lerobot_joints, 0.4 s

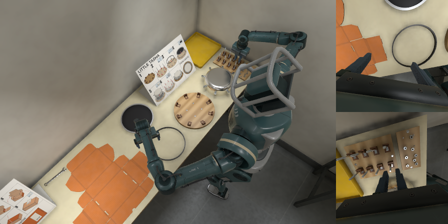R joints 75 98 -93 102 88 -72 103, 311 -541 114, 0 0 -100, -99 15 0, 20. L joints 87 57 -93 95 88 -86 3, 481 308 165, -1 1 -100, -58 -82 0, 110. Torso joints 475. Base. Camera 68 611 1381, 30 -38 -88, -84 -53 -6
{"right_j1.pos": 74.7, "right_j2.pos": 98.4, "right_j3.pos": -92.8, "right_j4.pos": 101.9, "right_j5.pos": 88.1, "right_j6.pos": -72.1, "right_j7.pos": 102.6, "right_grip.pos": 18, "left_j1.pos": 87.2, "left_j2.pos": 56.7, "left_j3.pos": -92.8, "left_j4.pos": 95.1, "left_j5.pos": 88.0, "left_j6.pos": -85.6, "left_j7.pos": 3.2, "left_grip.pos": 100, "t1.pos": 474.7, "forward.pos": 0.0, "left.pos": 0.0, "turn_left.pos": 0.0}

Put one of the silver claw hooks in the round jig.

{"right_j1.pos": 71.8, "right_j2.pos": 95.3, "right_j3.pos": -95.5, "right_j4.pos": 99.1, "right_j5.pos": 87.5, "right_j6.pos": -66.5, "right_j7.pos": 103.2, "right_grip.pos": 18, "left_j1.pos": 87.2, "left_j2.pos": 56.7, "left_j3.pos": -92.8, "left_j4.pos": 95.2, "left_j5.pos": 88.0, "left_j6.pos": -85.6, "left_j7.pos": 3.3, "left_grip.pos": 100, "t1.pos": 474.7, "forward.pos": 0.0, "left.pos": -0.1, "turn_left.pos": 0.0}
